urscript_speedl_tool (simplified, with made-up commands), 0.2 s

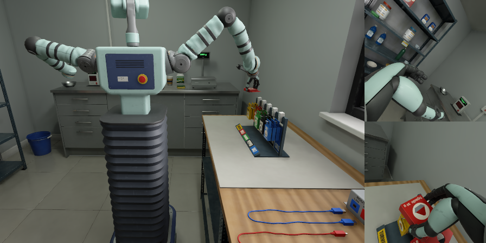R 425 247 1332, -16 95 27, 83 -2 56, 55, tips 13 8 104, 18 79 107, 3 73 105. L -837 146 1617, 1 1 100, 100 1 -1, 65, tips 13 0 104, 18 -78 105, 3 -78 105. Base. Camera 538, 0 33 94, 100 0 0

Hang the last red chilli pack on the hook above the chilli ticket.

right: speedl(in_tool([-0.014, -0.021, 0.036, 0.15, -0.51, -0.29]), a=5)
right: rq_move(129)
right: set_thumb([0.000, 0.000, 0.000])
right: set_index([0.000, 0.000, 0.000])
right: set_middle([0.000, 0.000, 0.000])
left: speedl(in_tool([-0.003, -0.005, 0.000, 0.00, 0.00, 0.00]), a=5)
left: rq_move(48)
left: set_thumb([0.000, 0.000, 0.000])
left: set_index([0.000, 0.000, 0.000])
left: set_middle([0.000, 0.000, 0.000])
set_base([0.000, 0.000, 0.00])
